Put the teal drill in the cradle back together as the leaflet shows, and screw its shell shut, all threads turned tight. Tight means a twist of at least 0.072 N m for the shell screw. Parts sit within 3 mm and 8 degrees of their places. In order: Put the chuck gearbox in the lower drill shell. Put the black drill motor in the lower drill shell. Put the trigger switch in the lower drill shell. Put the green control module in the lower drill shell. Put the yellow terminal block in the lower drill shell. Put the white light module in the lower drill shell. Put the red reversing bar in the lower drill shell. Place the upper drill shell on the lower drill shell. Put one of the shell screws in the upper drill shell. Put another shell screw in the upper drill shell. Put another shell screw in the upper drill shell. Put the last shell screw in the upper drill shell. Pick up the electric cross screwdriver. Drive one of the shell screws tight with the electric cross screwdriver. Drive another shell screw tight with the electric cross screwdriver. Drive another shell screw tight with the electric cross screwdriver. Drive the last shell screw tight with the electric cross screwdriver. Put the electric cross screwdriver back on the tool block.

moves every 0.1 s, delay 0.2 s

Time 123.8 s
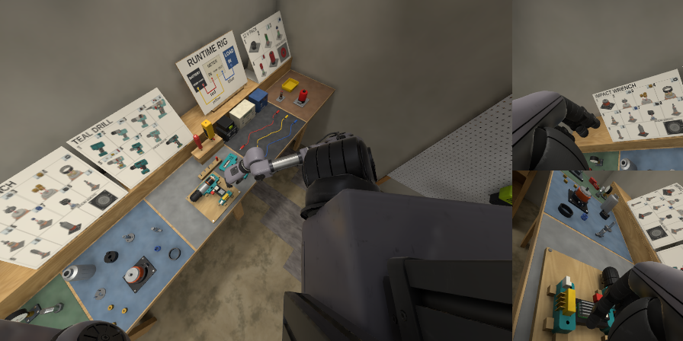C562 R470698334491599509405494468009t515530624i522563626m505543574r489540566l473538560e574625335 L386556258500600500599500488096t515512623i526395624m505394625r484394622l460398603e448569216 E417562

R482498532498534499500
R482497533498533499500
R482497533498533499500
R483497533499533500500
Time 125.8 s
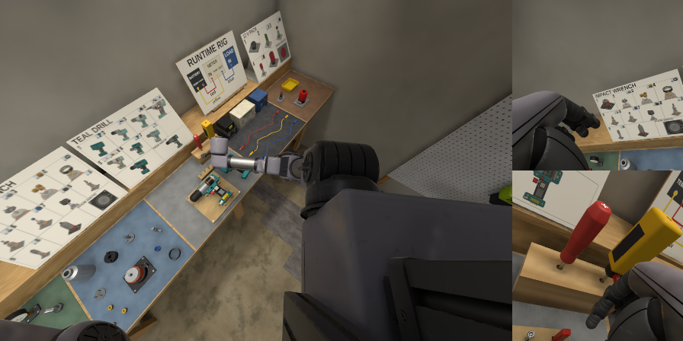C562 R445699378500600500460500592009t515530624i522563626m505543574r489540566l473538560e531643324 L386556258500600500599500488096t515512623i526395624m505394625r484394622l460398603e448569216 E417562

R493520504500501500500
R497517502
R499514500
R500510500
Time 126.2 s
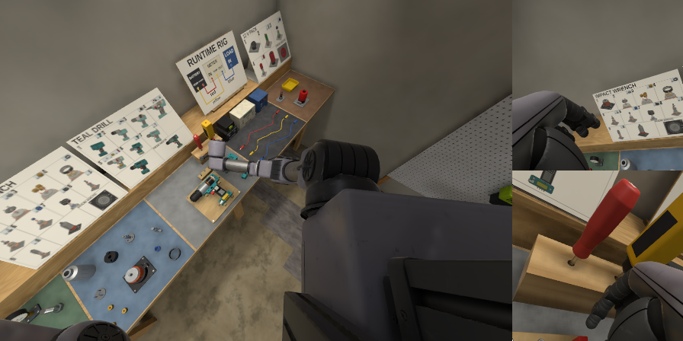C562 R442707380500600500460500592009t515530624i522563626m505543574r489540566l473538560e525644322 L386556258500600500599500488096t515512623i526395624m505394625r484394622l460398603e448569216 E417562

hold
R500501500
hold
hold
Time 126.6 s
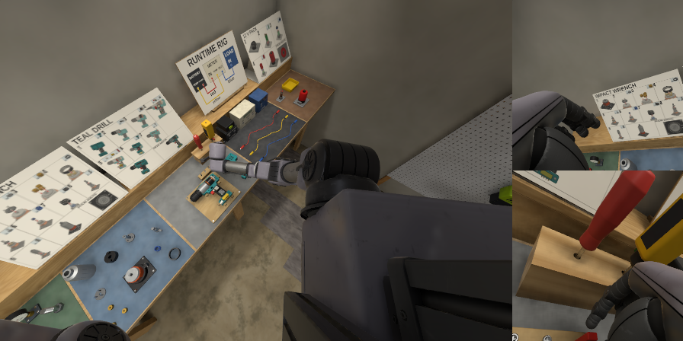C562 R442710380500600500461500592009t515530624i522563626m505543574r489540566l473538560e523645320 L386556258500600500599500488096t515512623i526395624m505394625r484394622l460398603e448569216 E417562

Rt500504500i500496500
Rt500505500i500494500
Rt500505500i500494500
Rt500505500i500494500
Rt500505500i500494500
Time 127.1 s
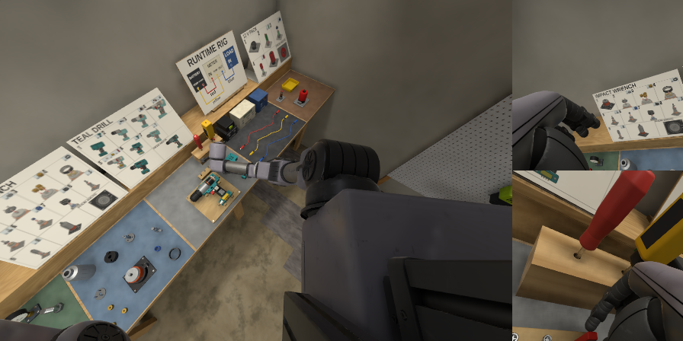C562 R442711380500600500461500592003t515533624i521559626m505543574r489540566l473538560e523645320 L386556258500600500599500488096t515512623i526395624m505394625r484394622l460398603e448569216 E417562

Ri499493500
Rt500504499i499494498
Rt501510496i499489494m500500498r500500498l500500498
Rt502517493i499484492m500500497r500500497
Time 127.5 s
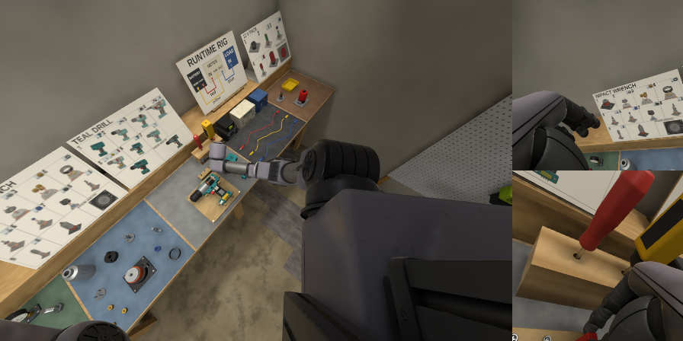C562 R442710380500600500461500592000t515536625i521555627m505543574r489540566l473538560e523645320 L386556258500600500599500488096t515512623i526395624m505394625r484394622l460398603e448569216 E417562

Rt503519493i499485492m500500497l500500497
Rt504519493i499482492m500500497r500500497
Rm500500497r500500497l500500498
Rt504517494m500500497l500500498
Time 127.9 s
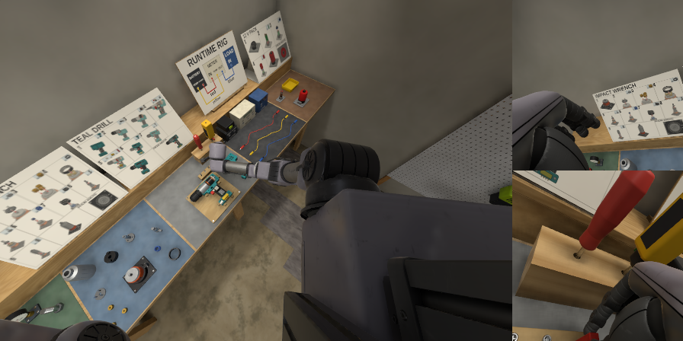C562 R442711380500600500461500592000t513538624i521554626m505543571r489540563l473538557e523645320 L386556258500600500599500488096t515512623i526395624m505394625r484394622l460398603e448569216 E417562

Rm500500497r500500497l500500498
hold
R500493500t505517494m500500497r500501497l500501498
R500481500
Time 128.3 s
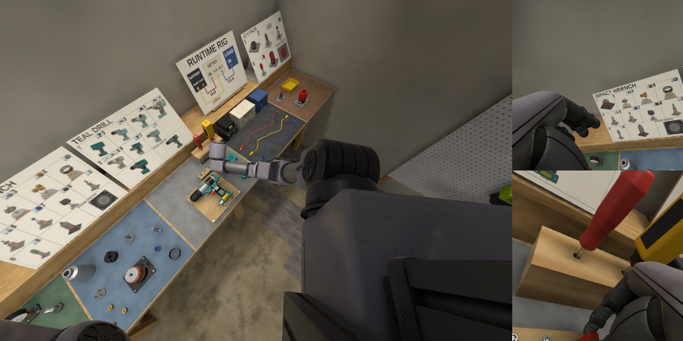C562 R442711380500600500461500592000t513538624i521554626m505543567r489540559l473538554e523645320 L386556258500600500599500488096t515512623i526395624m505394625r484394622l460398603e448569216 E417562

R500469496
R499460487m500501498r500501498l500501498
R499464472
R498477457
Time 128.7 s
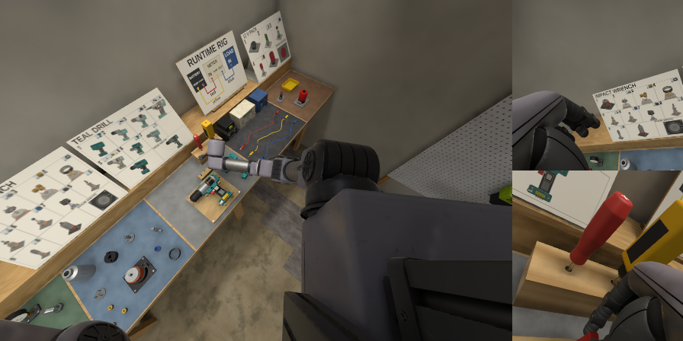C562 R442701378500600500461500592000t514538624i521554626m505543565r488541557l473539553e526644322 L386556258500600500599500488096t515512623i526395624m505394625r484394622l460398603e448569216 E417562

R498490446
R497497443
R497501443
R497503449
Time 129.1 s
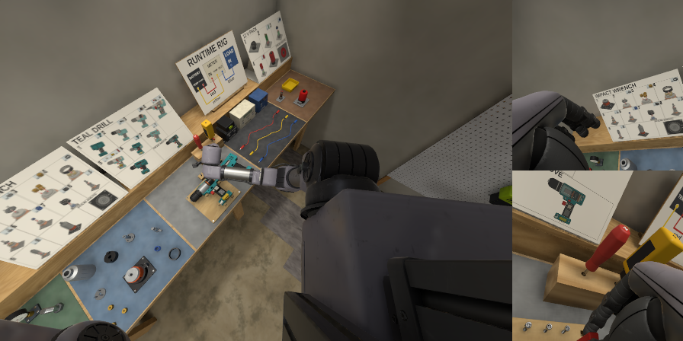C562 R441692359500600500461500592000t514538624i521554626m505544563r488542556l472539551e530648315 L386556258500600500599500488096t515512623i526395624m505394625r484394622l460398603e448569216 E417562

R498505457
R498510464
R499513478
R499515491
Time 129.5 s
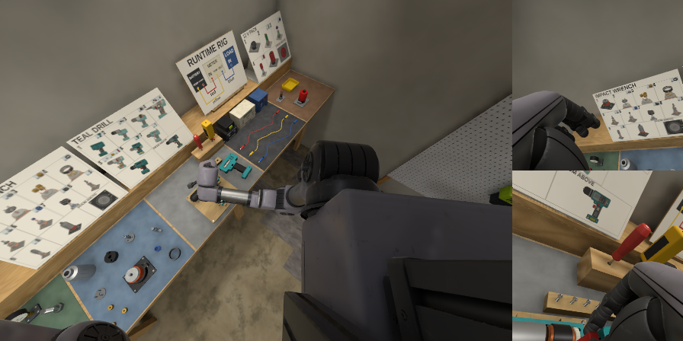C562 R440693338500600500461500592000t514538624i521554626m505544563r488542556l472539551e529653295 L386556258500600500599500488096t515512623i526395624m505394625r484394622l460398603e448569216 E417562

R500512498
R500506500
hold
Rt506517494m500501499r500501500l500501499
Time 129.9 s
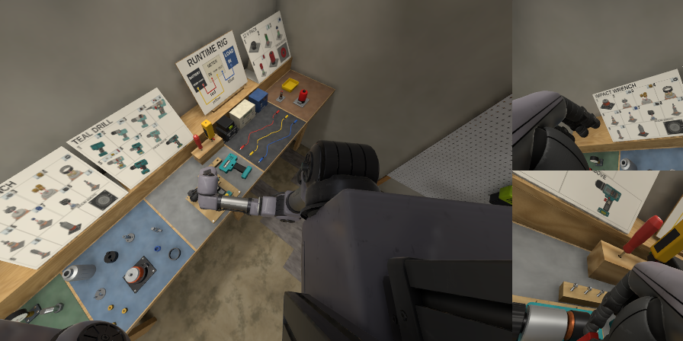C562 R440699334500600500461500592000t514538624i521554626m505544563r488542556l472539551e528654289 L386556258500600500599500488096t515512623i526395624m505394625r484394622l460398603e448569216 E417562

hold
R500501499501501501500
R499502499503503501500
R499503499504503501500
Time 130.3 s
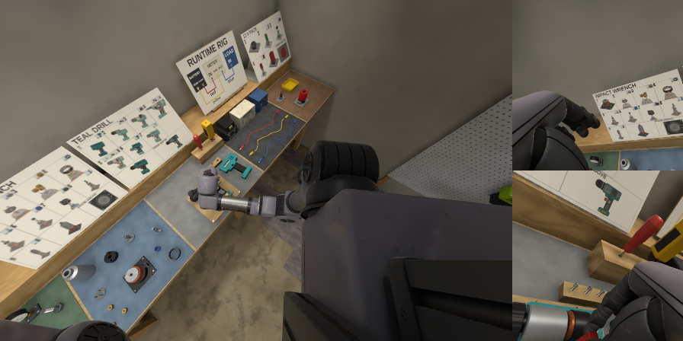C562 R440699334500600500461500592000t515538624i521554626m505545562r488543556l472540550e528654289 L386556258500600500599500488096t515512623i526395624m505394625r484394622l460398603e448569216 E417562

R499504500
R500505500
R500505500
R500505500
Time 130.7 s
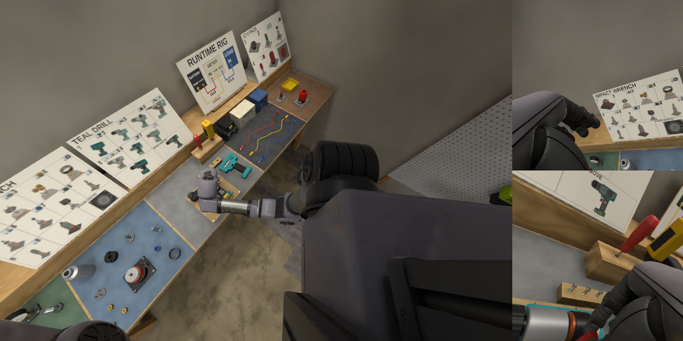C562 R440700334499600504464496593000t515538624i521554626m505545562r488543556l472540550e528654287 L386556258500600500599500488096t515512623i526395624m505394625r484394622l460398603e448569216 E417562

R500505500
R500505500
R500505500
R500505500
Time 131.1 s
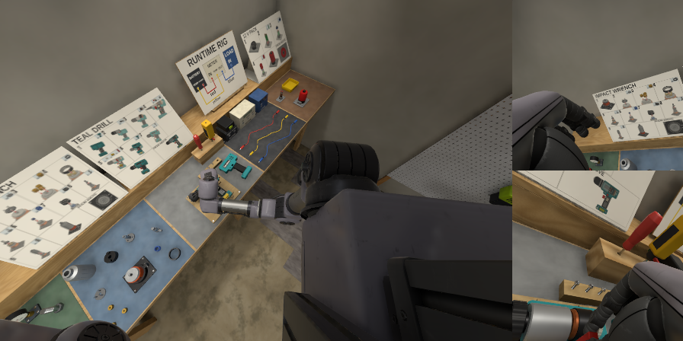C562 R440702334499600504463496593000t515538624i521554626m505545562r488543556l472540550e528654287 L386556258500600500599500488096t515512623i526395624m505394625r484394622l460398603e448569216 E417562

R500505500
R500505500
R500505500
R500505500
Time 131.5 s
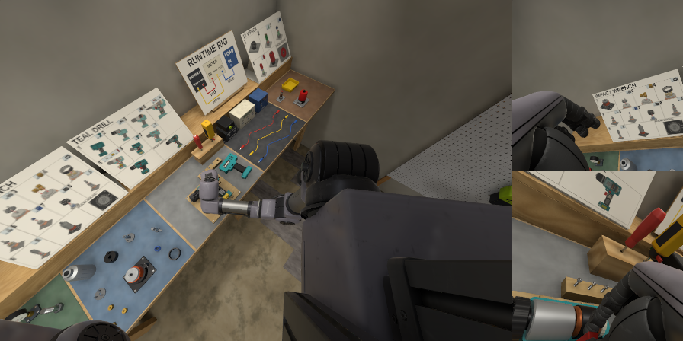C562 R440705334499600504463496593000t515538624i521554626m505545562r488543556l472540550e528654287 L386556258500600500599500488096t515512623i526395624m505394625r484394622l460398603e448569216 E417562

R500505500
R500505500
R500505500
R500504500
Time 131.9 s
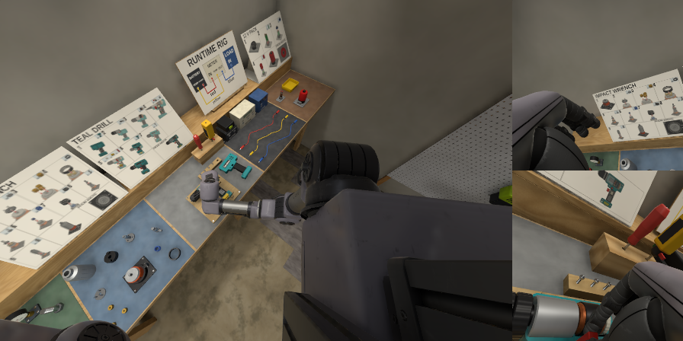C562 R440707334499600504463496593000t515538624i521554626m505545562r488543556l472540550e528654287 L386556258500600500599500488096t515512623i526395624m505394625r484394622l460398603e448569216 E417562

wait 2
Rt504513496i499485494
Rt501504499i499495498
Rt500499500i500501500
hold
Rt500499500i500501500
hold
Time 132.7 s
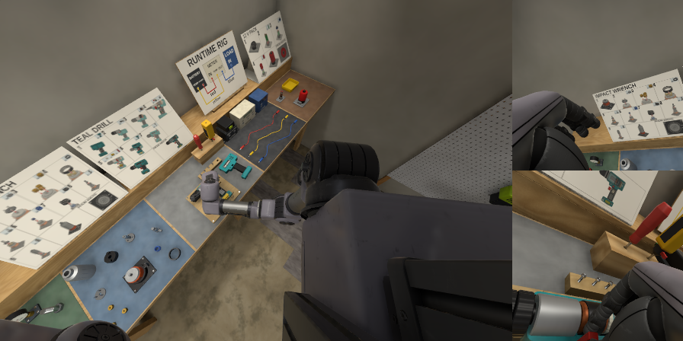C562 R439708334499600504463496593000t515536624i521555626m505545562r488543556l472540550e528654287 L386556258500600500599500488096t515512623i526395624m505394625r484394622l460398603e448569216 E417562

Rt500497500i500503500
Rt501494500i501507499m500499503r500499503l500499503
Rm500498507r500499505l501498505
Rt500498500i500503500m500499508r500499505l501497506
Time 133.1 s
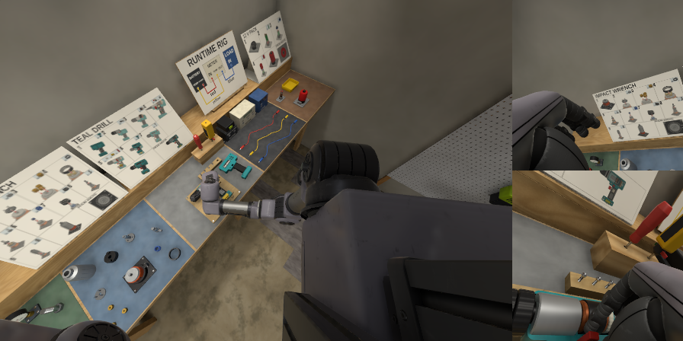C562 R440708334499600504463496593004t515533624i521558626m505545563r488543556l472540551e528654287 L386556258500600500599500488096t515512623i526395624m505394625r484394622l460398603e448569216 E417562

Rt500501500m500499507r500499506l500498505
Ri500499500m500500505r500499505l500500504
Rr500499504l500500503
Rm500500502
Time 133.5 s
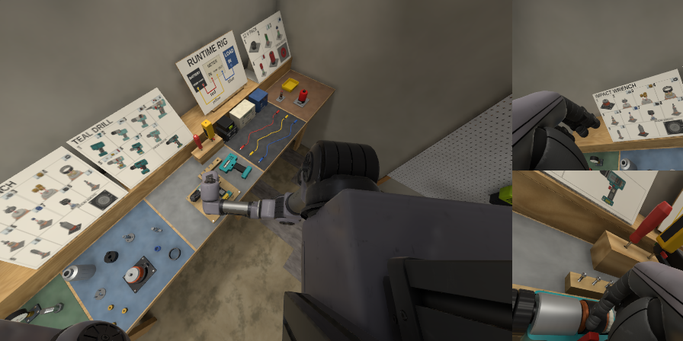C562 R440708334499600504463496593006t515531624i522561626m505543572r489541564l473537558e528654287 L386556258500600500599500488096t515512623i526395624m505394625r484394622l460398603e448569216 E417562

Rr500499501
R500498500
R500490500
R500482500
R500479500
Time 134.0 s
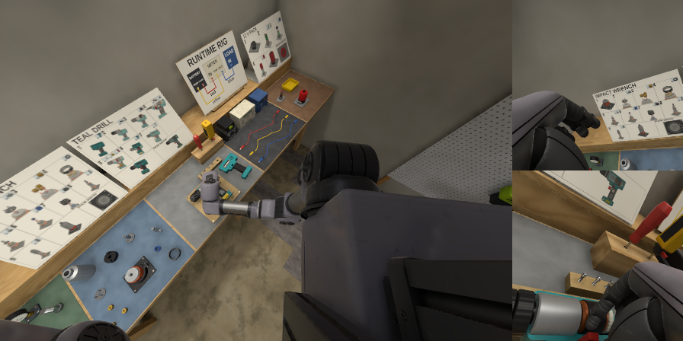C562 R440708334499600504463496593006t515532624i522561625m505543574r489540566l473537559e528654287 L386556258500600500599500488096t515512623i526395624m505394625r484394622l460398603e448569216 E417562

R500480500
R500488500
hold
hold
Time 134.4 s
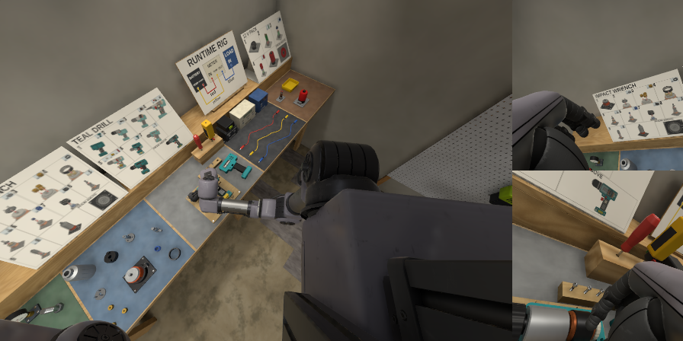C562 R440700334499600504464496593006t515532624i522561625m505543574r489540566l473537559e528654287 L386556258500600500599500488096t515512623i526395624m505394625r484394622l460398603e448569216 E417562

hold
Rt500499500i500502501m500500501
Rt499490502i501513503m500501512
Rt499474502i502527502m500515535
Rt500463500i503534500m500537547
Rt501466497i503532496m500558538
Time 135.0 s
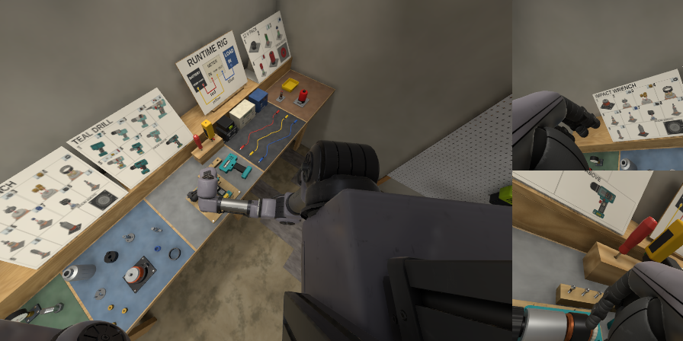C562 R440699334499600504463496593010t515530625i522565627m505543577r489540566l473537559e528654287 L386556258500600500599500488096t515512623i526395624m505394625r484394622l460398603e448569216 E417562

Rm500543518
Rm500528502
Rm500512499
hold
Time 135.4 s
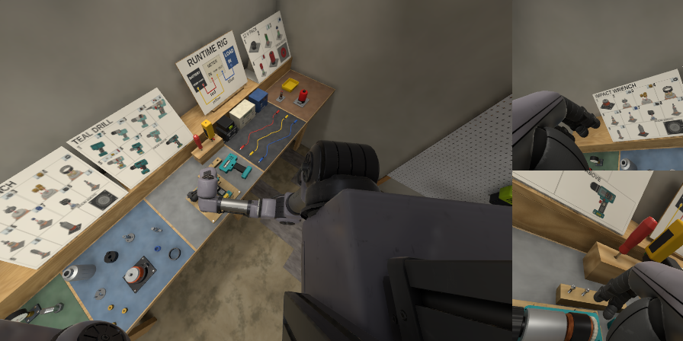C562 R440699334499600504463496593093t515491624i526603625m505594627r489540566l473537559e528654287 L386556258500600500599500488096t515512623i526395624m505394625r484394622l460398603e448569216 E417562

R502500502500496500500t500503501i500496501m500495500
R507500507500489499500t500507501i499493501m500489499
R512501513500481499500t500510501i499490501m500489500
R515500517499473500500t500511500i499490500m500491500
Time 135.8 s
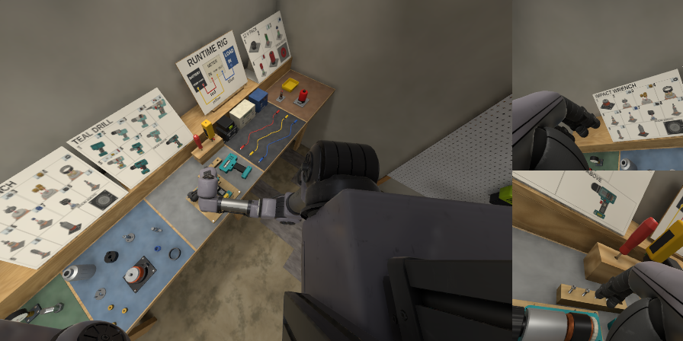C562 R440699334499600504461496592096t515488623i526605625m505604626r489540566l473537559e529654287 L386556258500600500599500488096t515512623i526395624m505394625r484394622l460398603e448569216 E417562

R517500519499469500500t500510500i499490500m500491500
R519500520499468500500t500510500i499490500m500490500
R519501520499467500500i499491500m500495500
R518500520499467500500t500506500i500496500m500495500
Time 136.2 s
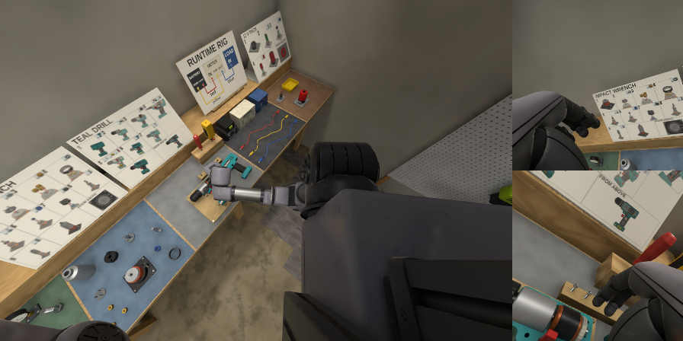C562 R446699341499600503431497572075t515501624i525592626m505591625r489540566l473537559e543652301 L386556258500600500599500488096t515512623i526395624m505394625r484394622l460398603e448569216 E417562

R518500520499467500500t500505500i500497500
R519500520498467500500
R519501520498467499500t499500500i500499500
R519501521499467499500t500502500i500499500m500499500
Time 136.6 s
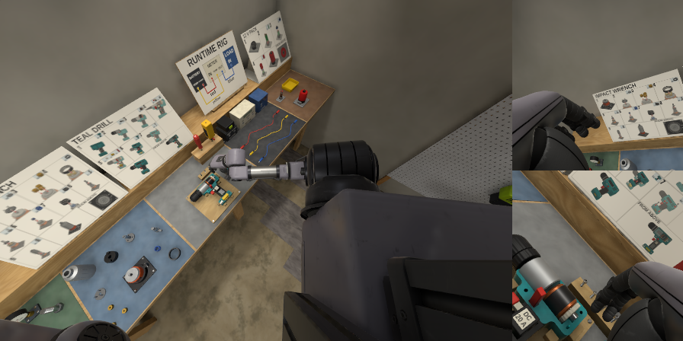C562 R454699349498600502405498531059t516509624i524584626m505583625r489540566l473537559e557640325 L386556258500600500599500488096t515512623i526395624m505394625r484394622l460398603e448569216 E417562

R519500521499467499500t500501500m500499500
R519500521499468499500t500501500m500501500
R518500521499468500500m500501500
R518500521499467500500
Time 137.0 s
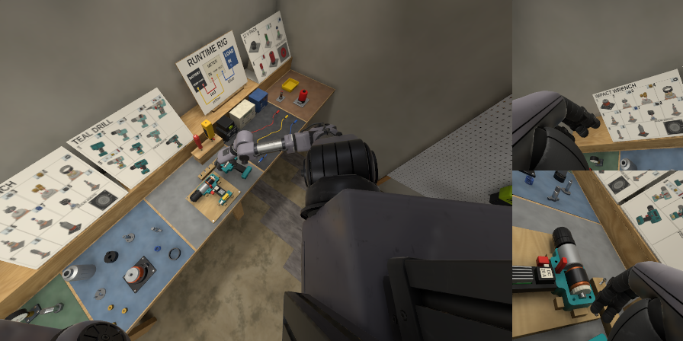C562 R462700358499600501402499482056t515512624i524582626m505582625r489540566l473537559e559621346 L386556258500600500599500488096t515512623i526395624m505394625r484394622l460398603e448569216 E417562

R516500520499468499500
R516501519499469499500
R515503516499471499500
R513504513499476499500
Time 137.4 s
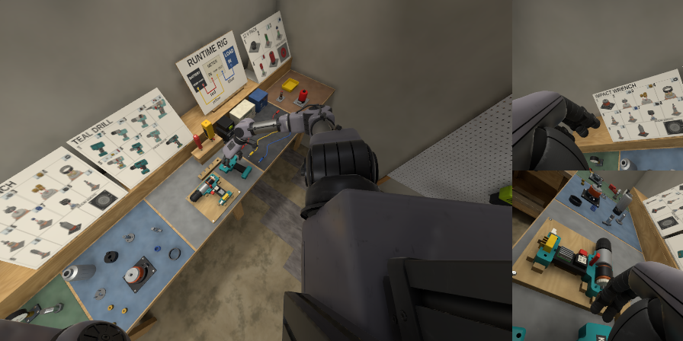C562 R470700367499600501421500439056t515512624i524582626m505583625r489540566l473537559e552612355 L386556258500600500599500488096t515512623i526395624m505394625r484394622l460398603e448569216 E417562

R509508510500484499500
R505513506500492499500
R502513501500497499500
hold
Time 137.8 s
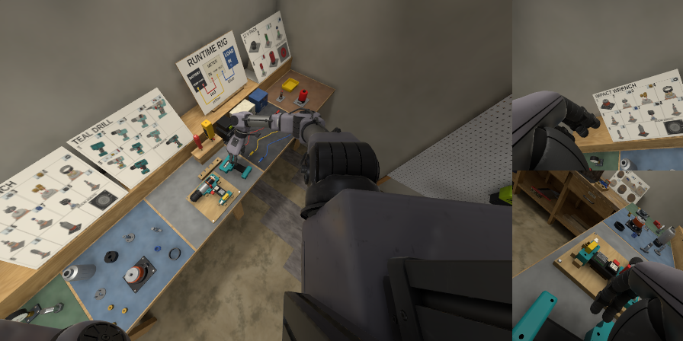C562 R476702373499600500447500415056t515512624i524582626m505583625r489540566l473537559e544617353 L386556258500600500599500488096t515512623i526395624m505394625r484394622l460398603e448569216 E417562

R501501500
R501500501500500500500
hold
hold
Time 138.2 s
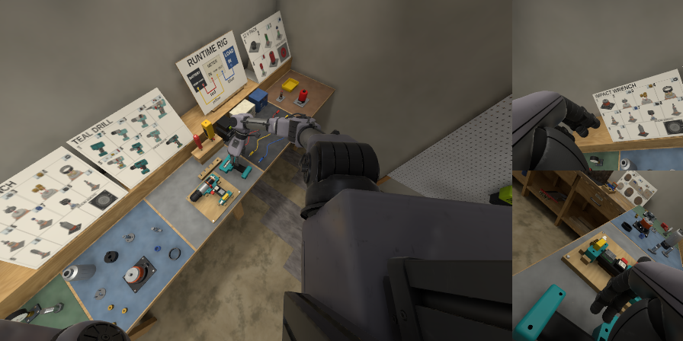C562 R476706373500600500449500414056t515512624i524582626m505583625r489540566l473537559e541620351 L386556258500600500599500488096t515512623i526395624m505394625r484394622l460398603e448569216 E417562

R500509493
R501519487
R502523485
R502522489
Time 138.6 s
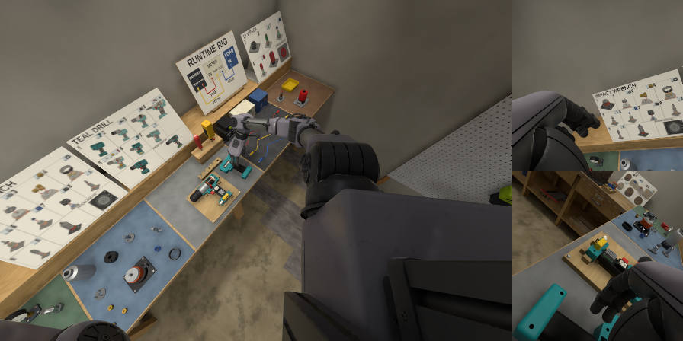C562 R476707372500600500449500414056t515512624i524582626m505583625r489540566l473537559e541621350 L386556258500600500599500488096t515512623i526395624m505394625r484394622l460398603e448569216 E417562

R501520494
R500518499
R499514500
R500509500
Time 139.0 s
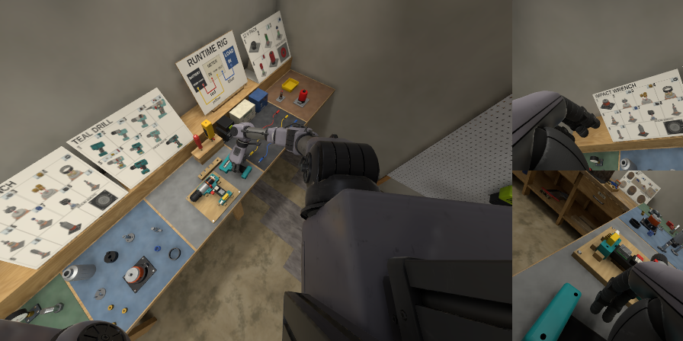C562 R477717367500600500449500414056t515512624i524582626m505583625r489540566l473537559e538627345 L386556258500600500599500488096t515512623i526395624m505394625r484394622l460398603e448569216 E417562

R501505500
hold
hold
hold
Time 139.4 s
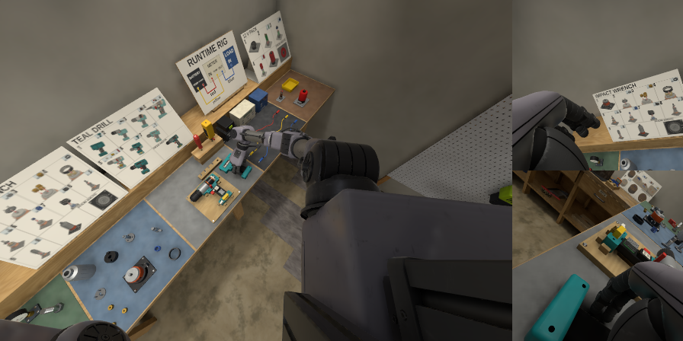C562 R477721367500600500449500414056t515512624i524582626m505583625r489540566l473537559e534630343 L386556258500600500599500488096t515512623i526395624m505394625r484394622l460398603e448569216 E417562

R500500500t500503500i500497500m500496500
Rt500505500i500495500m500495500
Rm500495500
Rt500504500i500495500m500495500
Rt500504500i499494500m500495500
Rt500504500m500495500
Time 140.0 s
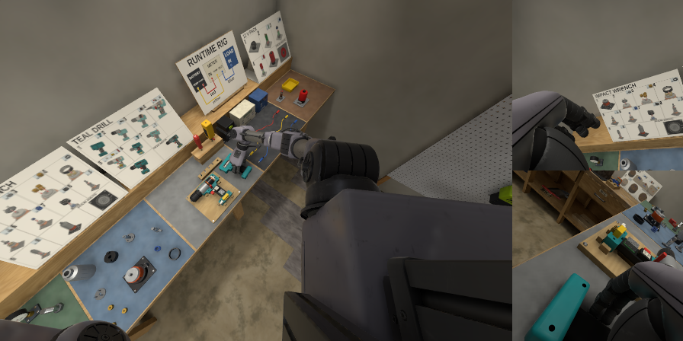C562 R477721367500600500449500414047t515516624i523578626m505578625r489540566l473537559e535630343 L386556258500600500599500488096t515512623i526395624m505394625r484394622l460398603e448569216 E417562

Rt500504500i499494500m500495500
Rt500504500i500499500m500495500
Rt499500500i500498500m500499500
Rt501517496i499491497m500493497r500500499l500500499
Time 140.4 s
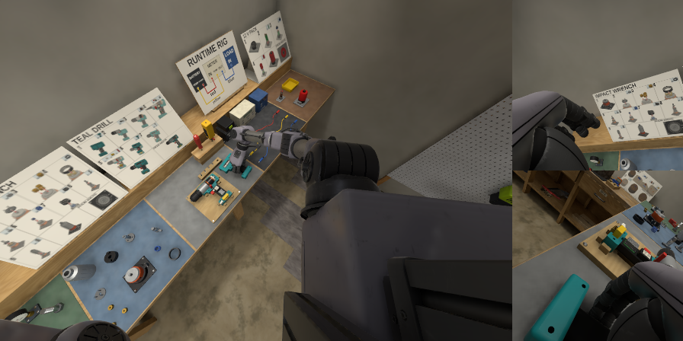C562 R477721367500600500449500414039t515519624i523573626m505573625r489540566l473537559e535630343 L386556258500600500599500488096t515512623i526395624m505394625r484394622l460398603e448569216 E417562

Rt503533489i499482495m500485494r500500497l500500497
Rt505545481i498476492m500478491
Rr500500497
Ri498476492m500478491r500500497l500500498
Rt506543481l500500498
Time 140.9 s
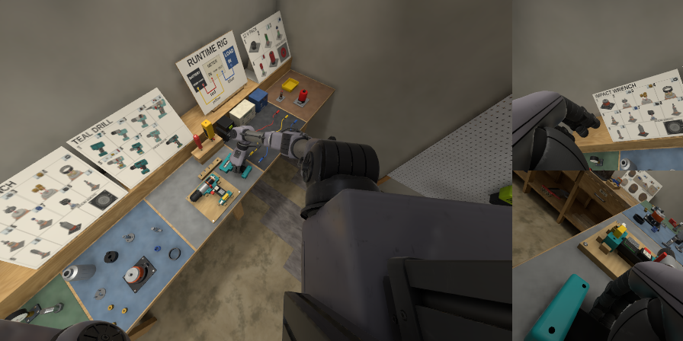C562 R477721367500600500449500414034t514522624i523571625m505571625r489540563l473537557e535630343 L386556258500600500599500488096t515512623i526395624m505394625r484394622l460398603e448569216 E417562

Rr500500497l500500498
Rr500501497l500500498
R500492500
R500479500r500501498l500501498
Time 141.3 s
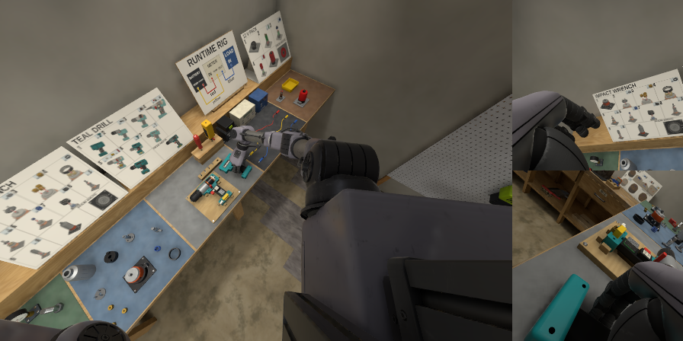C562 R477721367500600500449500414034t514523624i523571625m505571625r489540560l473537555e535630343 L386556258500600500599500488096t515512623i526395624m505394625r484394622l460398603e448569216 E417562

R498465499
R494455493500501500500
R487456480500502500500r500501499l500501499
R478468465499503500500
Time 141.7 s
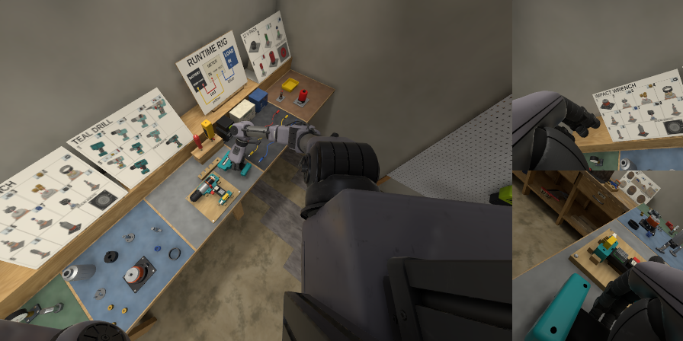C562 R476710367500600501449501414034t514523624i523571625m505571625r488541557l473538553e541625347 L386556258500600500599500488096t515512623i526395624m505394625r484394622l460398603e448569216 E417562

R471480454499504500500
R468487451499505500500
R468492452500505501500t507543481r500501499l500501499
R469495454500505501500
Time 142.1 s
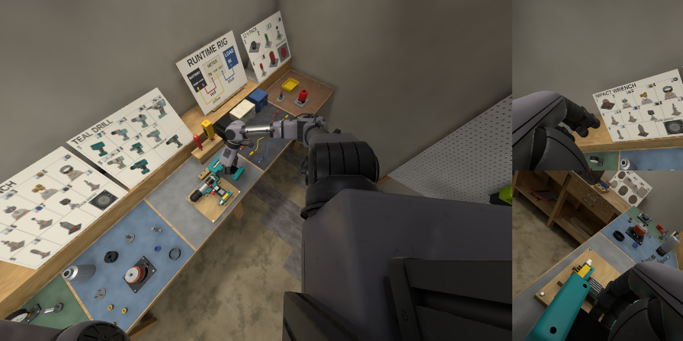C562 R466698351501600501445501416034t514523624i523571625m505571625r488542556l473539552e548619351 L386556258500600500599500488096t515512623i526395624m505394625r484394622l460398603e448569216 E417562

R473498460500504501500
R478504468500503501500
R486510479500502500500
R494514490
